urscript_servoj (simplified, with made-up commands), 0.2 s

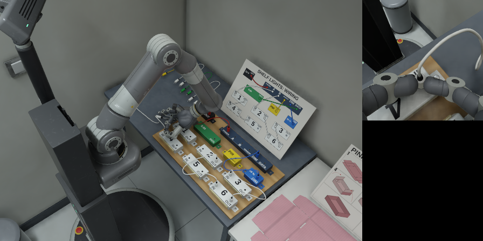R joints 1 42 -10 113 -3 89 -104, 367 37 883, -64 41 -65, 61 79 -9, 6, tips 0 -18 159, 30 96 176, 0 11 160, -30 96 176. Torso joints 752. Base. Camera -218 -824 2187, 40 51 -76, 78 -62 0
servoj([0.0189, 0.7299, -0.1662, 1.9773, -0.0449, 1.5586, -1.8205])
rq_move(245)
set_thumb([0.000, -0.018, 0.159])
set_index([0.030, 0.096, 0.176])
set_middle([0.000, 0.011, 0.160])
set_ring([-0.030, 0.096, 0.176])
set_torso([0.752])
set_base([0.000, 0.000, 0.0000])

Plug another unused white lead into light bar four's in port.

servoj([0.0199, 0.7312, -0.1661, 1.9782, -0.0460, 1.5565, -1.8208])
rq_move(243)
set_thumb([0.000, -0.019, 0.159])
set_index([0.030, 0.095, 0.176])
set_middle([0.000, 0.013, 0.160])
set_ring([-0.030, 0.095, 0.176])
set_base([0.000, 0.000, -0.0004])
